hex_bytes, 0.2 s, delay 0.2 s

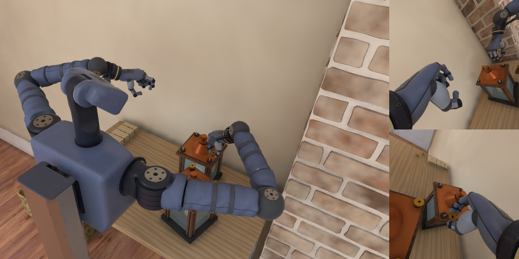R 143 883 1006, -2 100 5, -49 -5 87, 18, tips 15 29 124, 24 62 125, 6 61 125, -10 41 57, -21 40 53. L -152 713 1168, 46 88 11, -85 47 -22, 18, tips 17 -24 106, 17 -70 108, 6 -44 74, -10 -40 66, -21 -39 60. Base. Camera 1994, 4 61 79, 100 -7 0

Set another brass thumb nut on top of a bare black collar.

8058088498028047F0F72800800800800800800800800800800800800800800800800800800800800800CFD800800800800800800800800800800800800800800800800800800
